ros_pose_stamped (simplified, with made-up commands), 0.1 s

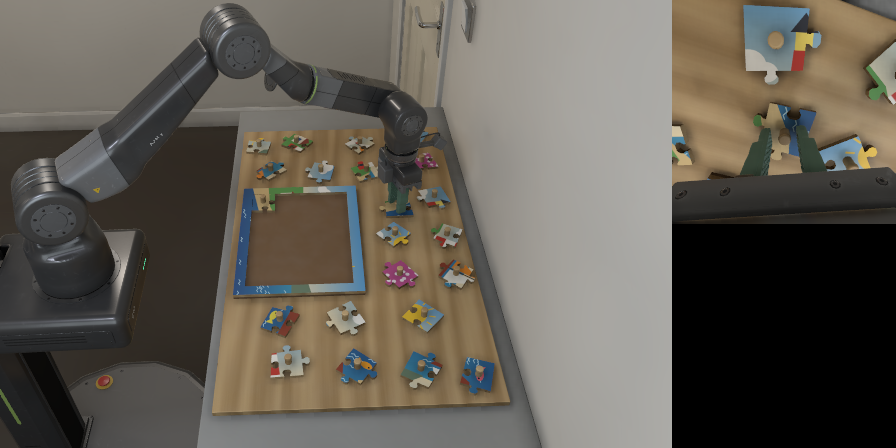R 714 182 34, 0 0 -100, 35 -94 0, 27. Base. Camera 521 -913 975, 4 74 -67, 100 -6 -1
pose: {position: {x: 0.7139, y: 0.1823, z: 0.0338}, orientation: {x: -0.984, y: -0.180, z: 0.001, w: 0.002}}
gripper: {position: 0.0274}
base: {forward: 0.0000, left: 0.0000, turn_left: 0.000}

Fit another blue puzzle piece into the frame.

pose: {position: {x: 0.7142, y: 0.1820, z: 0.0326}, orientation: {x: -0.984, y: -0.180, z: 0.000, w: 0.002}}
gripper: {position: 0.0004}
base: {forward: 0.0000, left: -0.0001, turn_left: 0.000}
